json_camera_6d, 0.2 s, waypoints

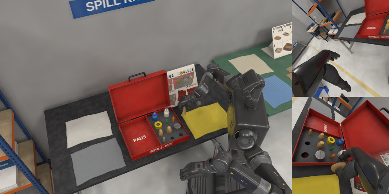R 280 93 1747, 5 70 71, -99 -8 14, 20, tips 15 28 124, 23 62 125, 6 65 126, -10 42 56, -22 41 51. L 243 394 1205, 5 70 71, 98 10 -17, 96, tips 15 12 123, 21 -106 124, 4 -106 125, -13 -107 122, -28 -104 102. Base. Camera 1484, -5 -70 -71
{"right": {"position": [0.280, 0.093, 1.747], "rotation": [-0.156, 0.708, -0.689, -0.987, -0.078, 0.144], "gripper": 0.020, "thumb": [0.015, 0.028, 0.124], "index": [0.023, 0.062, 0.125], "middle": [0.006, 0.065, 0.126], "ring": [-0.010, 0.042, 0.056], "little": [-0.022, 0.041, 0.051]}, "left": {"position": [0.243, 0.394, 1.205], "rotation": [0.190, -0.708, 0.680, 0.980, 0.101, -0.169], "gripper": 0.096, "thumb": [0.015, 0.012, 0.123], "index": [0.021, -0.106, 0.124], "middle": [0.004, -0.106, 0.125], "ring": [-0.013, -0.107, 0.122], "little": [-0.028, -0.104, 0.102]}, "base": [0.000, 0.000, 0.000]}

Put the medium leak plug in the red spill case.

{"right": {"position": [0.269, 0.125, 1.716], "rotation": [-0.169, 0.707, -0.686, -0.984, -0.086, 0.153], "gripper": 0.006, "thumb": [0.016, 0.041, 0.120], "index": [0.022, 0.056, 0.123], "middle": [0.006, 0.056, 0.122], "ring": [-0.010, 0.043, 0.056], "little": [-0.021, 0.041, 0.052]}, "left": {"position": [0.242, 0.394, 1.205], "rotation": [0.191, -0.708, 0.680, 0.980, 0.101, -0.170], "gripper": 0.096, "thumb": [0.015, 0.012, 0.123], "index": [0.021, -0.106, 0.124], "middle": [0.004, -0.106, 0.125], "ring": [-0.013, -0.107, 0.122], "little": [-0.028, -0.104, 0.102]}, "base": [0.000, 0.000, 0.001]}
